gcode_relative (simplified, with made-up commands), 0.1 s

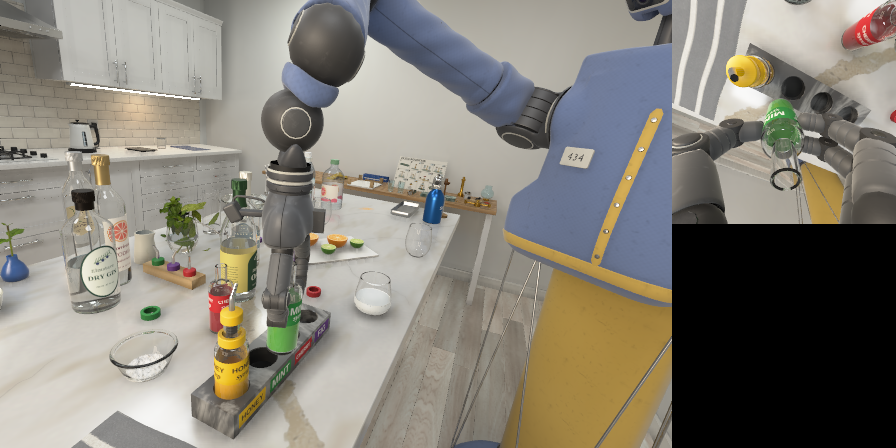R 808 -56 152, -2 -2 -100, -49 -87 3, 36, tips 0 -33 159, 15 25 160, -15 26 160. Base. Camera 967 364 423, -46 -84 -29, -88 46 9

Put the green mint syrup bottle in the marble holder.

G91 G1 X2.0 Y-7.7 Z4.0 A0.1 B-0.1 C5.4 S21.8
